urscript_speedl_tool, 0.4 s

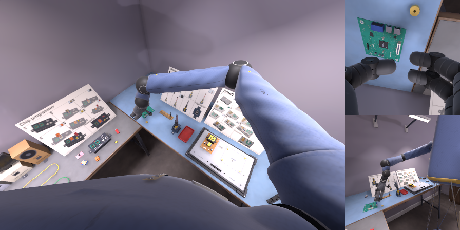R -242 693 523, -29 88 38, -61 13 -78, 18, tips 0 -21 159, 15 20 160, -15 19 160. Base. Head 14 54. Camera 1575, 0 81 58, 100 0 0

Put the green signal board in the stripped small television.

speedl(in_tool([-0.072, -0.027, 0.095, -0.22, 0.87, 0.21]), a=5)
rq_move(225)
set_thumb([0.000, 0.000, 0.000])
set_index([0.000, 0.000, 0.000])
set_middle([0.000, 0.000, 0.000])
set_base([0.000, 0.000, -0.003])
set_head([0.00, 0.00])
